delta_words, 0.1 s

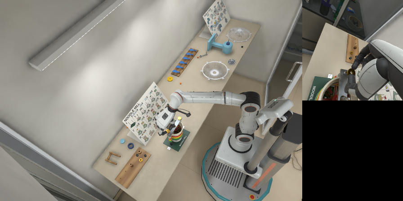R -94 1320 696, 0 100 0, -81 0 -58, 8, tips 25 44 155, 25 84 156, 9 64 89, -15 61 80, -31 59 72. Base. Camera 1527, -13 80 59, 99 16 0

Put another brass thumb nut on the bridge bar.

R right 1 near 1 tipright 1 close 8t500506498i501495498m500500500r500500500l501500500 B500500500
